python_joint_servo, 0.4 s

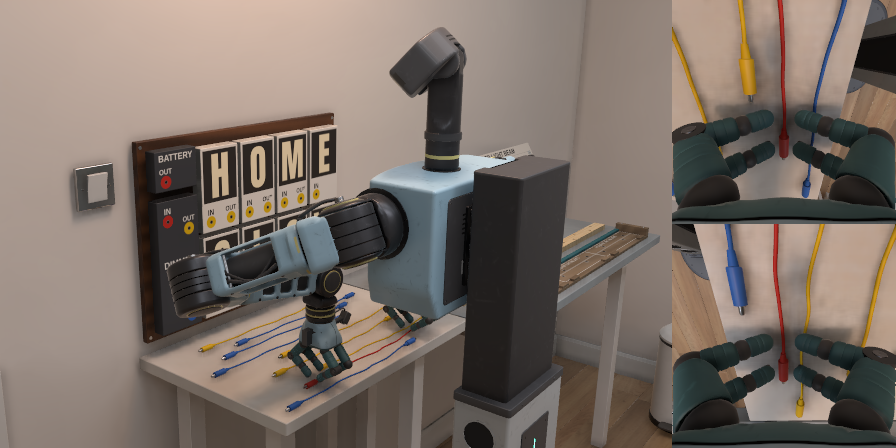R joints 56 82 -95 137 56 -69 62, 275 -272 5, 0 -1 -100, 100 0 0, 18, tips 19 -17 109, 19 17 109, -19 17 109, -19 -17 109. L joints 66 33 -103 126 58 -82 97, 276 64 5, 0 0 -100, -100 1 0, 17, tips 19 17 109, 19 -17 109, -19 -17 109, -19 17 109. Torso joints 703. Base. Camera -662 1184 741, 60 -75 -27, -78 -63 1
right.servo_j([0.980, 1.433, -1.666, 2.398, 0.979, -1.197, 1.090])
right.gripper.move(0.018)
right.move_thumb(0.019, -0.017, 0.109)
right.move_index(0.019, 0.017, 0.109)
right.move_middle(-0.019, 0.017, 0.109)
right.move_ring(-0.019, -0.017, 0.109)
left.servo_j([1.150, 0.581, -1.806, 2.198, 1.006, -1.424, 1.695])
left.gripper.move(0.017)
left.move_thumb(0.019, 0.017, 0.109)
left.move_index(0.019, -0.017, 0.109)
left.move_middle(-0.019, -0.017, 0.109)
left.move_ring(-0.019, 0.017, 0.109)
torso.move(0.703)
base.move(0.000, 0.000, 0.000)

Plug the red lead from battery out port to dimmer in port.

right.servo_j([0.953, 1.407, -1.682, 2.362, 0.944, -1.167, 1.100])
right.move_thumb(0.019, -0.016, 0.109)
left.servo_j([1.125, 0.573, -1.824, 2.166, 0.974, -1.399, 1.687])
